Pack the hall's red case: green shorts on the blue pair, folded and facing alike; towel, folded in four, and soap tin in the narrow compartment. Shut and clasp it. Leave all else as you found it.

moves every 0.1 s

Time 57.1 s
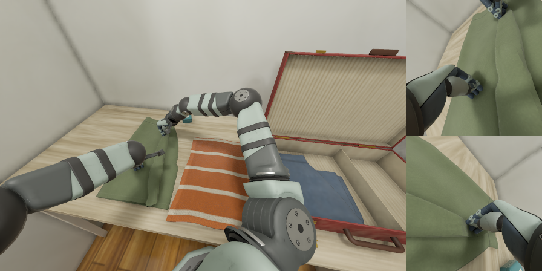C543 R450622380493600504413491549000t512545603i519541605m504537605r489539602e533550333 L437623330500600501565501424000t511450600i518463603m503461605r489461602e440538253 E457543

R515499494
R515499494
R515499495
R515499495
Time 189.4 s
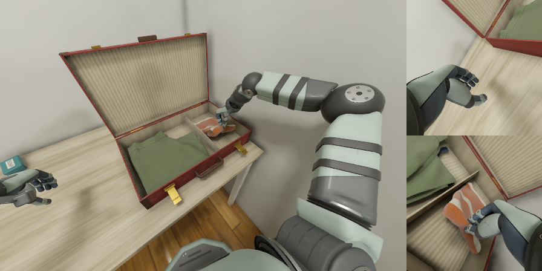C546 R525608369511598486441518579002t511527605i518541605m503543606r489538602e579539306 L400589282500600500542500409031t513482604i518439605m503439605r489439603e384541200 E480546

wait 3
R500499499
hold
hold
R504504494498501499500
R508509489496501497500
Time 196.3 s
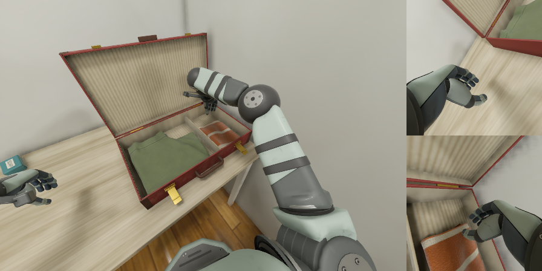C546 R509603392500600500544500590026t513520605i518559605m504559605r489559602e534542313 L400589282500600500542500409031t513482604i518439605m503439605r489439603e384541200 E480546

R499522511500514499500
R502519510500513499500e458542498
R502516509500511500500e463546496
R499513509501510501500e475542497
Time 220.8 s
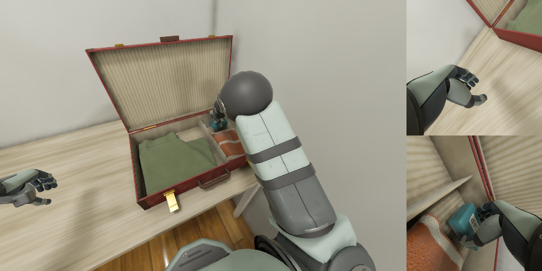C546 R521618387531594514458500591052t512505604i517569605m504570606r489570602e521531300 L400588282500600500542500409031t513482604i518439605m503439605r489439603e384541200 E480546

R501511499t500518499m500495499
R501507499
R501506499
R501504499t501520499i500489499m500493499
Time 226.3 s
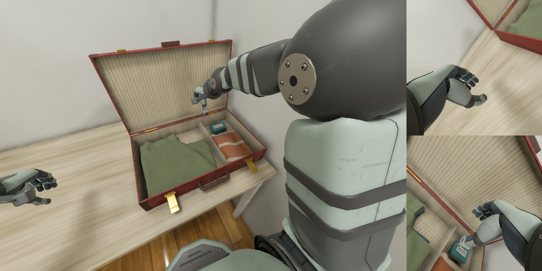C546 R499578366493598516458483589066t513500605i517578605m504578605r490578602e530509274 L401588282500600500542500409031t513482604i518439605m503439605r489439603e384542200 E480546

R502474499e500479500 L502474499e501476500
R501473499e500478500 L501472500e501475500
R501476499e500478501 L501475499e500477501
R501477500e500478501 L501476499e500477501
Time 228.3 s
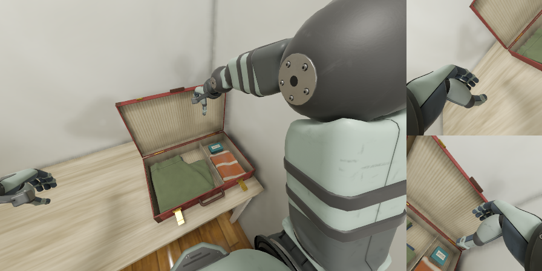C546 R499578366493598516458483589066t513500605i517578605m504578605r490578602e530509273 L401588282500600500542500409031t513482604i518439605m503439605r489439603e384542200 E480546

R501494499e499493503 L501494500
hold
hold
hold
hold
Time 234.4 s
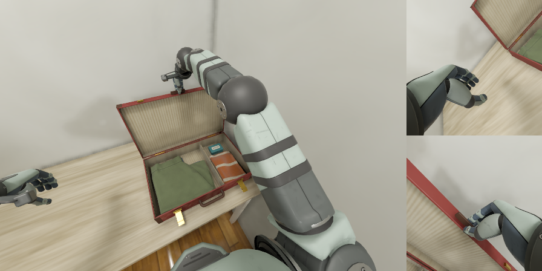C546 R473575394494599513458486590005t513526605i518543606m503544605r490545602e521533301 L401589282500600500542500409031t513482604i518439605m503439605r489439603e385541200 E480546

R509501481503500502500
R510501477504500502500
R511502475505500502500
R512503473505500502500
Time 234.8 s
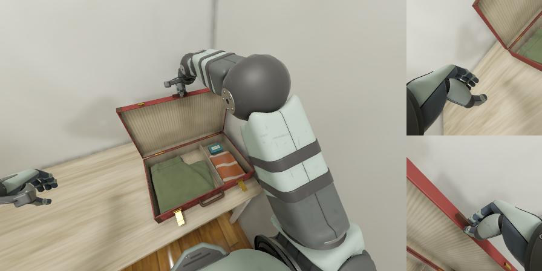C546 R476575386492598519459479589005t513526605i518543606m503544605r490545602e521522292 L401589282500600500542500409031t513482604i518439605m503439605r489439603e384541200 E480546

R512504471505500503500
R512506470506500503500
R512507470506499503500e508483476
R512508471506499503500e513484480
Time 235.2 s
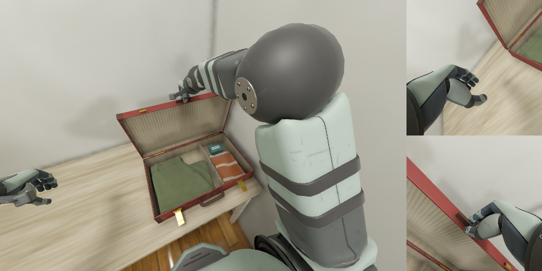C546 R481575377488596526460471587005t512526605i518543606m503544605r490545602e522513280 L400589282500600500542500409031t513482604i518439605m503439605r489439603e384541201 E480546

R512509471506499503500e515485482
R511510471506500503500e511488482
R511511471507500503500e512490485
R511512472507499503500e514491488
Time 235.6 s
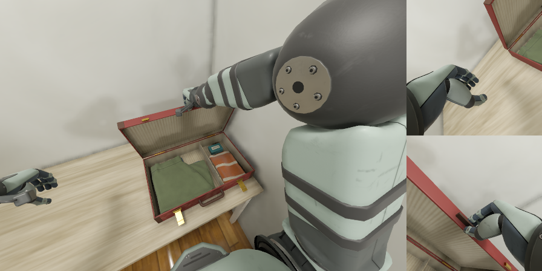C546 R487578365484592537462460583004t512526604i518542606m503544605r490544602e528508272 L400588282500600500542500409031t513482604i518439605m503439605r489439603e384541201 E480546

R510512473506499503500e510493490
R510513474506499503500
R509513476506500503500
R507512480504500503500
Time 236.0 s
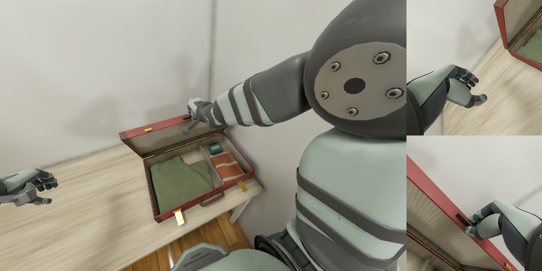C546 R491582356480587545464451579004t512526605i518542605m503543604r490544602e530505267 L400588282500600500542500409031t513482604i518439605m503439605r489439603e384541201 E480546

R505510485503499502500
R502508489502499501500
R501506492502500501500e502500502
hold
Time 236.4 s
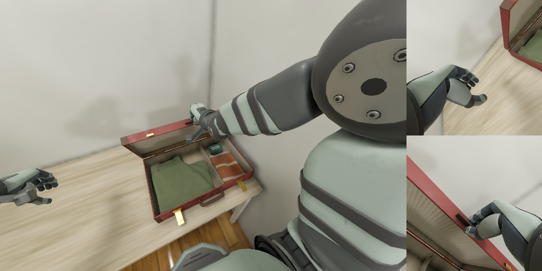C546 R493584352479585548465447578004t512526605i518542605m503543604r490543602e531505266 L400589282500600500542500409031t513482604i518439605m503439605r489439603e384541201 E480546

hold
R498503499
hold
Rt504516495
R497503500 B499500500
R495503502 B497499500
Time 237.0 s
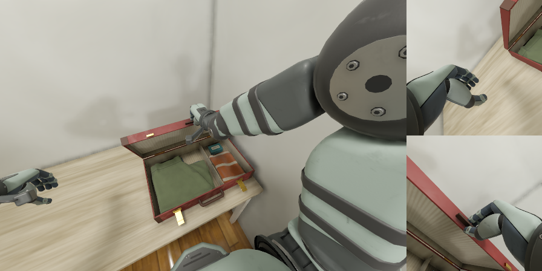C546 R492584352478585548465447578004t512526605i518542605m503543604r490543602e532504266 L400589282500600500542500409031t513482604i518439605m503439605r489439603e384541201 E480546

R494503505 B494499500
R492503506 B491498499
R491503508 B489498499
R490503509500499500500 B488497499
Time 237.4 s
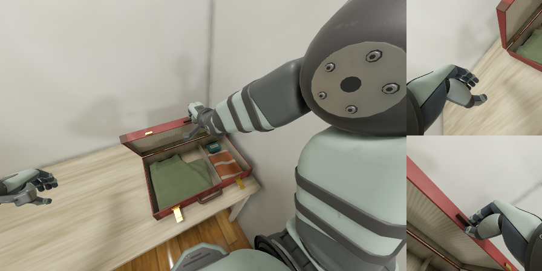C546 R491584355479585548465448578004t512526605i518542605m503543604r490543602e530505268 L400589282500600500542500409031t513482604i518439605m503439605r489439603e384541201 E480546

R489503511 B487497499
R488503512t505516495r499500500 B485497499
R488503513 B484497499
R488503513 B484496499
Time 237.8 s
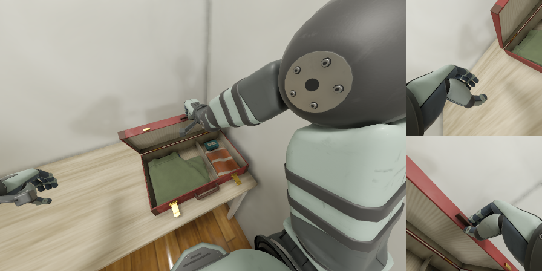C546 R487584360478585548465448577004t512526605i518542605m503543604r489544602e528507272 L400589282500600500542500409031t513482604i518439605m503439605r489439603e384541201 E480546

R487503513500499500500 B485496499
R488503513 B485497499
R489503511499499500500 B486497499
R489503510 B487497499
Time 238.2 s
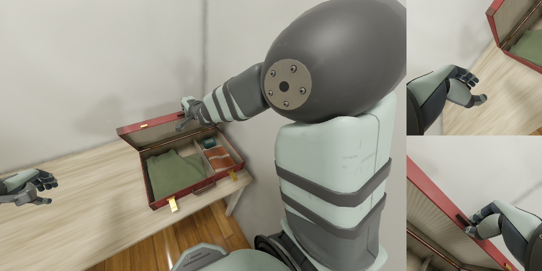C546 R483584366478585547464448577004t512526605i518542605m503543604r489544602e526509277 L400589282500600500542500409031t513482604i518439605m503439605r489439603e384541202 E480546

R490503509 B489497499
R492503507t502516495r501498500 B491498499
R494503505 B494499499
R495502503 B496499500
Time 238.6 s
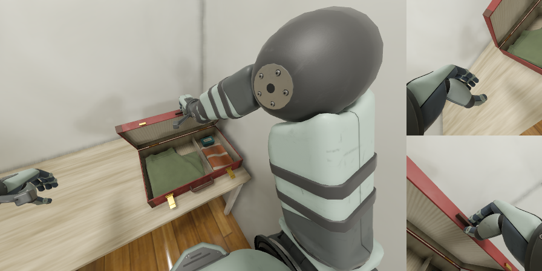C546 R480584368478585547464448577004t512526605i518542605m503543604r489543602e525511279 L400588283500600500542500409031t513482604i518439605m503439605r489439603e384541201 E480546

R497502502
R497502501
B499500500
R497503501 B498500500
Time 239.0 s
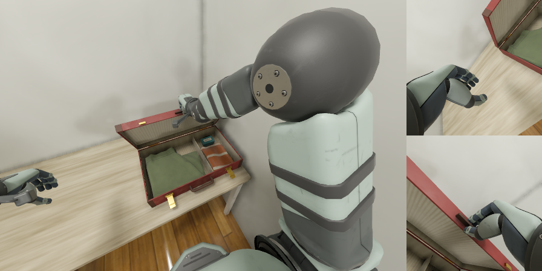C546 R480584369478585547464448577004t511526605i518542605m503543604r489543602e525511278 L400589282500600500542500409031t513482604i518439605m503439605r489439603e384541201 E480546

R496503502 B496499500
R495503503500499500500 B496499499
R495503503 B495499499
R495503504 B494499500
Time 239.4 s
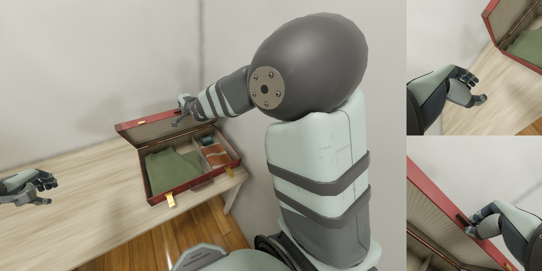C546 R479584370478585547464448577004t512526605i518542605m503543604r489543602e524512280 L400588282500600500542500409031t513482604i518439605m503439605r489439603e384541201 E480546

R494503506 B493498500
R493503506 B492498499
R493503507 B492498499
R493503507 B491498499
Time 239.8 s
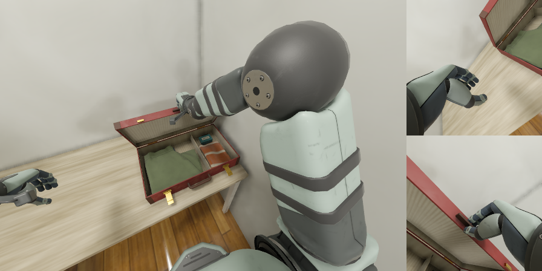C546 R477584373478585547464448577004t512526605i518542605m503543604r489543602e523513282 L400589282500600500542500409031t513482604i518439605m503439605r489439603e384541201 E480546

R493503508 B491498500
R493503508 B490498499
R492503508 B490498499
R492503509 B490498499
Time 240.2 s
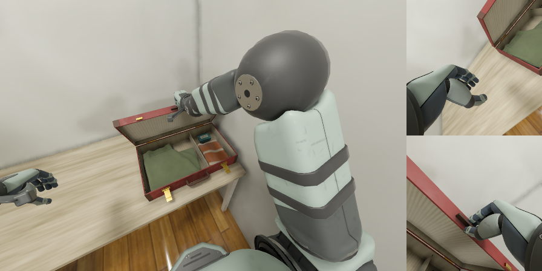C546 R474584376478585547464448577004t512526605i518542605m503543604r489543602e522515284 L400589282500600500542500409031t513482604i518439605m503439605r489439603e384541201 E480546

R492503509 B489498500
R492503509500499500500 B489498500
R491503509t504516495r500498499 B489497499
R491503509 B489497499
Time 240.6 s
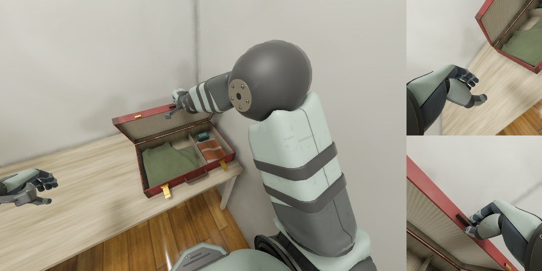C546 R471584380478585547463448577004t512526605i518542605m503543604r489543602e521518287 L400589282500600500542500409031t513482604i518439605m503439605r489439603e384541201 E480546

R491503510 B489497499
R492503509 B489498499
R492503509 B490498499
R492503509 B490498499
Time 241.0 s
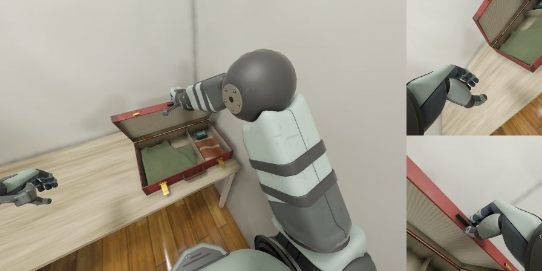C546 R468584384478585547463448577004t512526605i518541605m503543604r489543602e520520290 L400589282500600500542500409031t513482604i518439605m503439605r489439603e384541201 E480546

R493503508 B490498499
R493503508 B490498500
R494503507 B491498500
R494503506 B492498500
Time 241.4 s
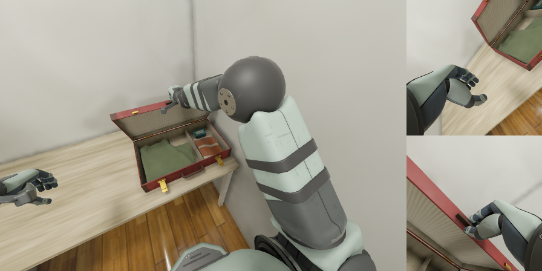C546 R466584387478585547463448577004t512526605i518541605m503543604r489543602e519523292 L400589282500600500542500409031t513482604i518439605m503439605r489439603e384541201 E480546

R494503506 B493498499
R494503505 B494498499
R495503505 B494499499
R496503504 B495499500
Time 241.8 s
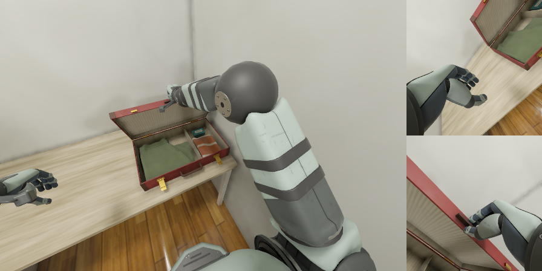C546 R464584389477585547463448577004t512526605i518541605m503543604r489543602e518525293 L400589282500600500542500409031t513482604i518439605m503439605r489439603e384541201 E480546

R497503503 B496499500
R497503503 B497499500
hold
R499503501500499500500 B499500500
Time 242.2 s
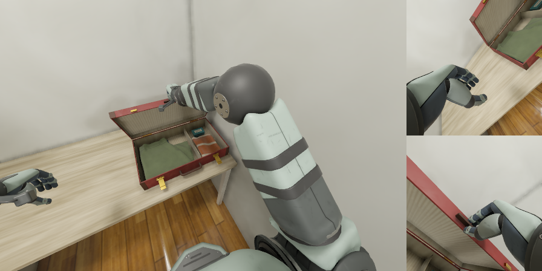C546 R463584390477585547463448577004t512526605i518541605m503543604r489543602e517526294 L400589282500600500542500409031t513482604i518439605m503439605r489439603e384541201 E480546

hold
R499503500
hold
hold
R501500500
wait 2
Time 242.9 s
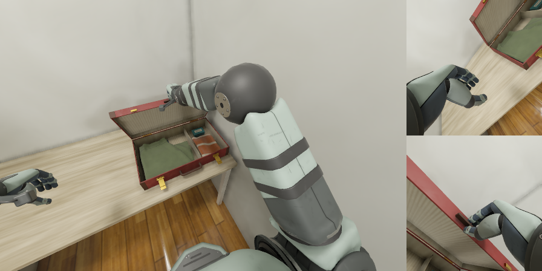C546 R464584390477585547462448577004t512526605i518541605m503543604r489543602e518525294 L400589282500600500542500409031t513482604i518439605m503439605r489439603e384541200 E480546

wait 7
R501499499
hold
hold
hold
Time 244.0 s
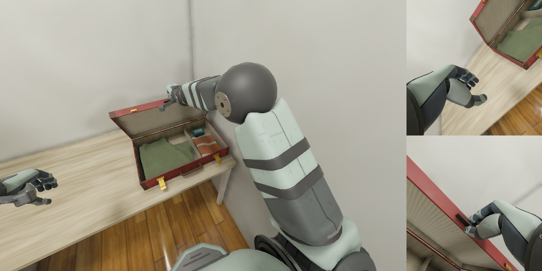C546 R464584390477586547462448577004t512526605i518541605m503543604r489543602e518525293 L401589282500600500542500409031t513482604i518439605m503439605r489439603e384541200 E480546

hold
R503502496501500501500
R504504492502500501500
R506508487503500502500
R508510484504500502500
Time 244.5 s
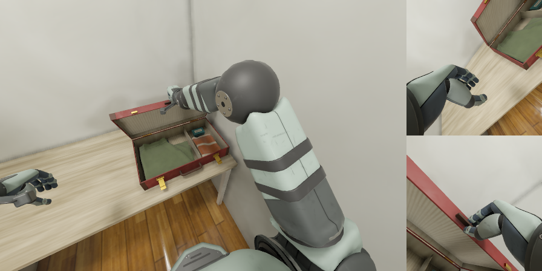C546 R465585387476584549463446575004t512526605i518541605m503543604r489543602e518524292 L401589282500600500542500409031t513482604i518439605m503439605r489439603e384541200 E480546

R510513480505500503500e504496498
R510516479506500503500e508497502
R511518477506500503500e506498502
R512520476506500503500t502516495m500497499r501498499
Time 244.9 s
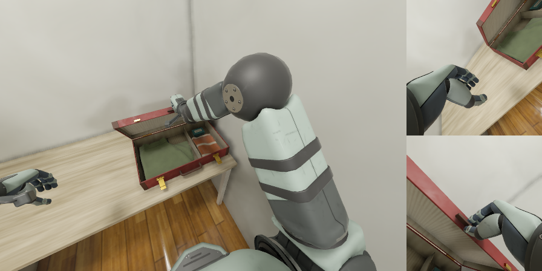C546 R469591380473579555465439571002t512527604i518541605m503543604r489543602e520522291 L400588282500600500542500409031t513482604i518439605m503439605r489439603e384541200 E480546

R511521476506500503500
R511522477507500503500
R511523478506500504500
R511524478506500504500
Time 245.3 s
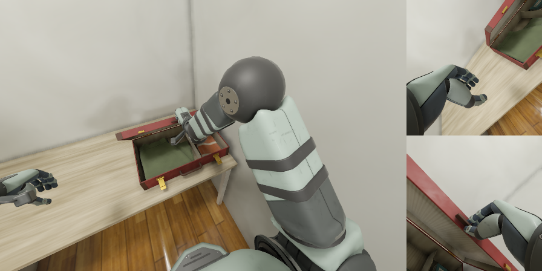C546 R474599370469572562468431565002t512527604i518541605m503542604r490542602e519523292 L400589282500600500542500409031t513482604i518439605m503439605r489439603e384541200 E480546

R510524480506500503500
R510525480506500503500
R509526481506500503500
R508526482507500504500
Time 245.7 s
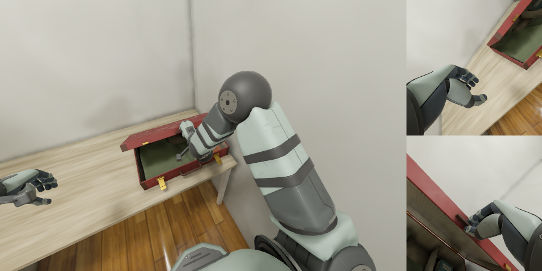C546 R477610362466565568471424558002t512527605i518541605m503542604r490542602e522532302 L400589282500600500542500409031t513482604i518439605m503439605r489439603e384541200 E480546

R508526483507500504500
R508527484507500504500
R507527486506500503500
R506526487506500503500
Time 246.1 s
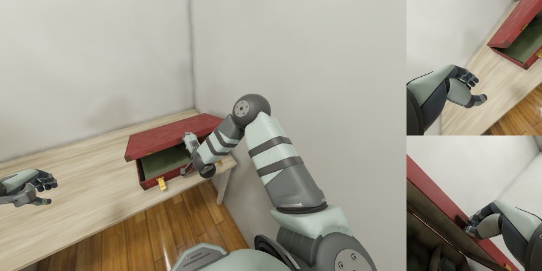C546 R480621356463557574475418551002t512527605i518540605m503542604r490542601e532551316 L400588282500600500542500409031t513482604i518439605m503439605r489439603e384541200 E480546

R506524489505501502500
R505524490504501502500
R505521492503500502500
R504518494502500501500
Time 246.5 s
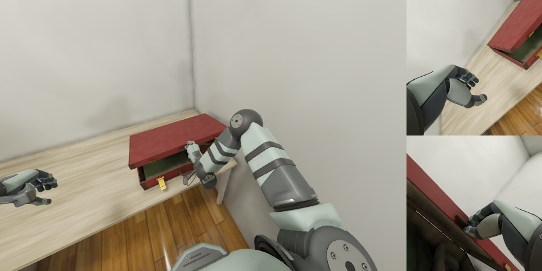C546 R482630352462550577478414545002t512526605i518540605m503542604r490542601e533564319 L400589282500600500542500409031t513482604i518439605m503439605r489439603e384541200 E480546

R503514496
R502511497501500500500
R502506498t501517494i499493497
hold
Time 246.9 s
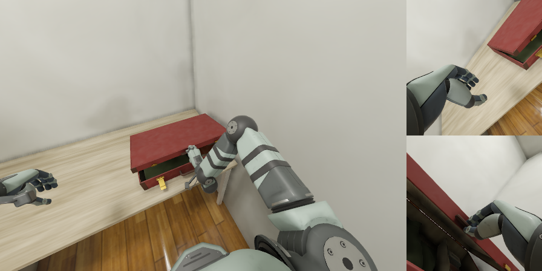C546 R483635351461549578478413543002t512526605i518540605m503541604r490541601e531569319 L400589282500600500542500409031t513482604i518439605m503439605r489439603e384541200 E480546

hold
hold
R501504500
R501510499500501500500
R502517498
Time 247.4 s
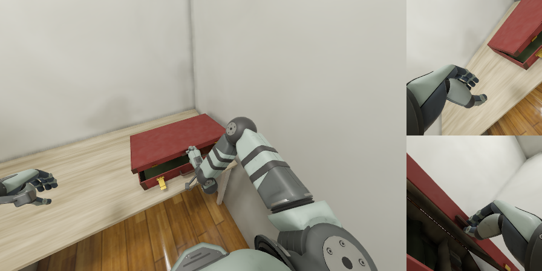C546 R483637351461548579479412543002t512526605i518539605m503541604r490541601e531571319 L400589282500600500542500409031t513482604i518439605m503439605r489439603e384541201 E480546

R502520497501501501500
R503522497502500501500
R503522498t501518494i499495498
R502521499501500500500
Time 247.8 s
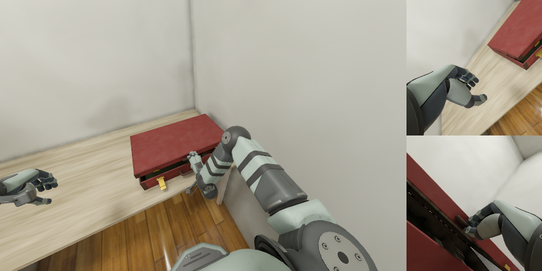C546 R484645349461546580480411541002t512525605i518539604m503541604r490541601e528580318 L400589282500600500542500409031t513482604i518439605m503439605r489439603e384541201 E480546

R502518500501500500500
R502516500501500500500
R502514501501501500500
R502512501
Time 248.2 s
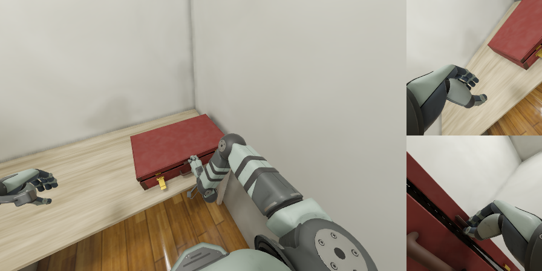C546 R484652348460544581481410539003t512524605i517538604m503541604r490541601e526586317 L400589282500600500542500409031t513482604i518439605m503439605r489439603e384541201 E480546

R502509501
R502508502500500500500
R502506502
hold
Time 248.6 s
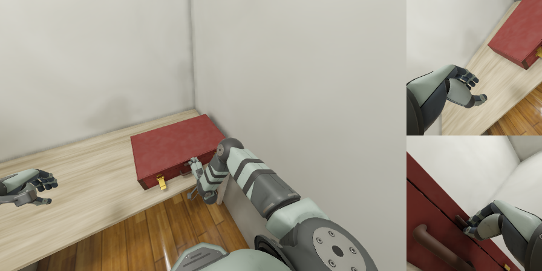C546 R484655348460543581482410539003t512524605i517538604m503540604r490541601e525590316 L401589282500600500542500409031t513482604i518439605m503439605r489439603e385541201 E480546

R501501502
hold
hold
Rt500510497i500498499m501500500 L505501505500502500500
Rt500499500i500501500m500499500 L509502511500503500500
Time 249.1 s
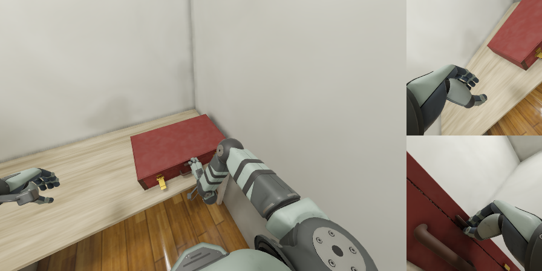C546 R484655348460543581482410539003t511524605i517538604m504541604r490541601e525590316 L401589284500600500540500408031t513482604i518439605m503439605r489439603e385541201 E480546

Rm500501500r500501500 L511503513500504501500
R502501501 L512504514501504501500
R505501495499500499500t500500499i500503501m500503500r500502500 L516506519501505500500
R508500489498500498500i500503501r500502500 L521508525501506500500
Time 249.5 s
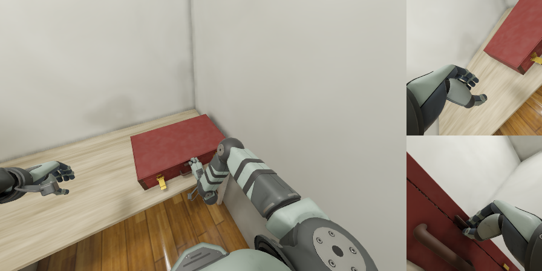C546 R485655347460543581481410539006t511522605i517539604m504541603r490542601e526590316 L406591289500600501535501406031t513482604i518439605m503439605r489439603e386536207 E480546

R510499485497500498500t500496500i500509502m500506501r500506500 L524508528501506500500
R512498485497500498500t501495500i500515501m500512502r500511501e500490502 L525509528501506500500
R515499490497500498500t501493500i500522499m500514501r500514501e496488501 L528513530501506501500
R518501497t501492500i500519499m500514501r499515501e500492501 L530519534501507501500
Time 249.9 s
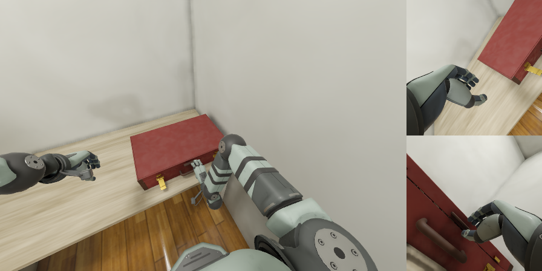C546 R490655342462548579478413543025t512516605i517554605m504554605r490554602e527586317 L417597303499600501525502403031t513482604i518439605m503439605r489439603e391530220 E480546

R521503502498500499500t500491499i500515499m500514500r500510500e504497502 L532522537502507500500
R522504503497500499500t500494500r500510500e504497502 L533522538502507500500
R522504503t500498500m500506500r500506500e502497501 L534521537502507500500
R522504502498500499500t500501500 L534521536501507500500
